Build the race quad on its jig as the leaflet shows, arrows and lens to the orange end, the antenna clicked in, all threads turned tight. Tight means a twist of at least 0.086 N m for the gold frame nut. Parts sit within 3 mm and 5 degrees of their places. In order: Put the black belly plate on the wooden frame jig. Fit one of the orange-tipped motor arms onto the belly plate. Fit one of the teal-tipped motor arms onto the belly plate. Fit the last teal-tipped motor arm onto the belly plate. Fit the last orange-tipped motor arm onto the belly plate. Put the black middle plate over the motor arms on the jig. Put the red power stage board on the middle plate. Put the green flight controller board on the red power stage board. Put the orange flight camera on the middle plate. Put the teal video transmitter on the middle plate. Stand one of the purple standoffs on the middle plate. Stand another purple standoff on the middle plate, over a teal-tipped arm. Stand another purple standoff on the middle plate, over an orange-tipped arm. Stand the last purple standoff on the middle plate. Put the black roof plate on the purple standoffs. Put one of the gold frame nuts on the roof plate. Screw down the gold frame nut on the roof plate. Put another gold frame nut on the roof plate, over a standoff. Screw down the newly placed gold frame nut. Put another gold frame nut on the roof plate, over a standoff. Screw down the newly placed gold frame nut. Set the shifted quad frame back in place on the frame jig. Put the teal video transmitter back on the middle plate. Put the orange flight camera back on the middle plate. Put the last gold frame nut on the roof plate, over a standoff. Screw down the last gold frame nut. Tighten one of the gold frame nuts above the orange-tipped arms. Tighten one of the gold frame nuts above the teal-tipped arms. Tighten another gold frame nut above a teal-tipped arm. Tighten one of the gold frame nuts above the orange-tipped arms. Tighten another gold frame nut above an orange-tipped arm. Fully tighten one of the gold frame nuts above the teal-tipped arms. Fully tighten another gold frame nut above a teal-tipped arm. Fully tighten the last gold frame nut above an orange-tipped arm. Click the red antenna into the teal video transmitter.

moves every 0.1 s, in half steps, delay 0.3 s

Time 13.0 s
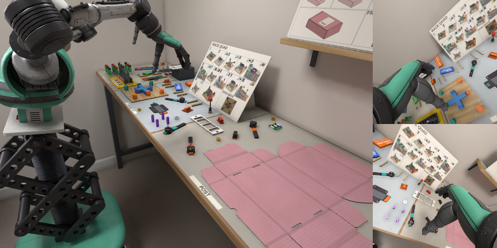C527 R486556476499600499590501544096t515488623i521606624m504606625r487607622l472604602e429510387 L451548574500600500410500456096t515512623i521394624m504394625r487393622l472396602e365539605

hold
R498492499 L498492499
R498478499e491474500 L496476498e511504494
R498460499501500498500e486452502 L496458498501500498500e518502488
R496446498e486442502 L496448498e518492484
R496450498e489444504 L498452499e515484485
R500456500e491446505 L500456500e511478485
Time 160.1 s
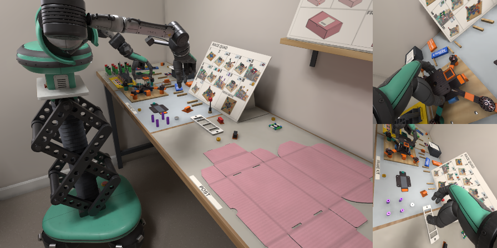C527 R496573487500600500519500598044t515517624i523576626m506576625r490540566l479539560e431508410 L441595580501600505413503451071t515496624i524410625m506410625r490457556l478458551e375540638

L500506496
L501508498
hold
hold
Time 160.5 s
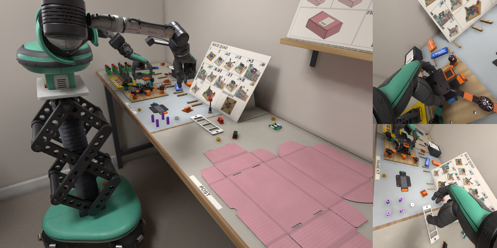C527 R496573487500600500519500598044t515517624i523576626m506576625r490540566l479539560e431508410 L442595579501600505412503452071t515496624i524410625m506410625r490457556l478458551e375540638

hold
L498506499
L497514501
L499518502
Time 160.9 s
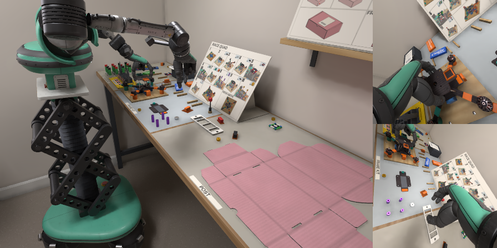C527 R496573487500600500519500598044t515517624i523576626m506576625r490540566l479539560e431508411 L442596579501600505412503452071t515496624i524410625m506410625r490457556l478458551e376541638

L500516500
L500510500
L500504500
L499502502
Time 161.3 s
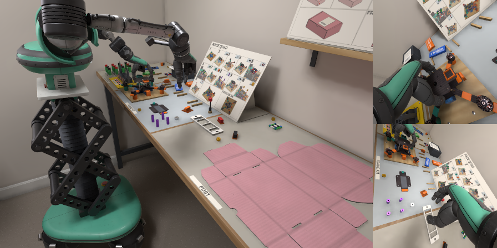C527 R496573487500600500519500598044t515517624i523576626m506576625r490540566l479539560e431508411 L441599579501600505412503452071t515496624i524410625m506410625r490457556l478458551e375542638

hold
L498500499
L499500497
L501500498
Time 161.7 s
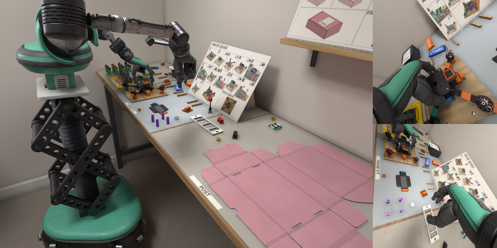C527 R496573487500600500519500598044t515517624i523576626m506576625r490540566l479539560e431508411 L441601579501600505412503452071t515496624i524410625m506410625r490457556l478458551e375543638

hold
L502500501
L499500502
hold
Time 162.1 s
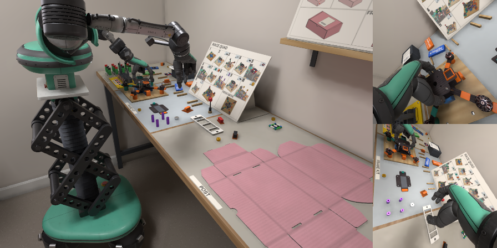C527 R496573487500600500519500598044t515517624i523576626m506576625r490540566l479539560e431508411 L441601579501600505412503452071t515496624i524410625m506410625r490457556l478458551e375543638

L497500501
L499502497
hold
hold
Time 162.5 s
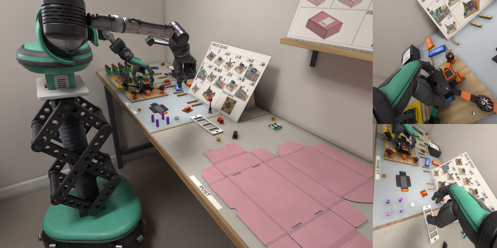C527 R496573487500600500519500598044t515517624i523576626m506576625r490540566l479539560e431508411 L441601579501600505412503452071t515496624i524410625m506410625r490457556l478458551e375543638

L500502500
hold
hold
hold
